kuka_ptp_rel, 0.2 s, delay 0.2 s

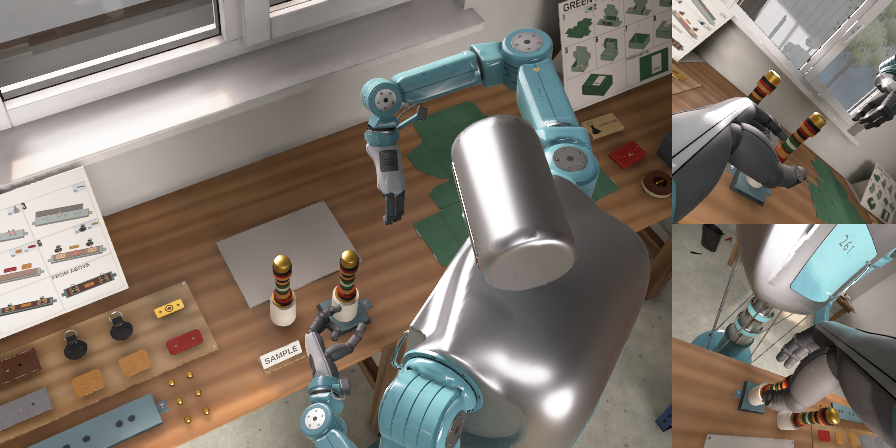R joints 88 60 -96 110 121 -76 -87, 331 -221 299, 0 0 -100, -64 77 0, 44, tips 15 17 124, 23 76 125, 6 76 125. L joints -12 17 -29 95 120 -33 -29, 293 -20 174, -13 -99 -4, -99 13 0, 29, tips 15 -16 124, 15 -77 125, 6 -43 74. Torso joints 421. Base. Camera -52 675 1558, 29 -51 -81, -84 -54 4

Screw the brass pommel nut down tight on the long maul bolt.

END
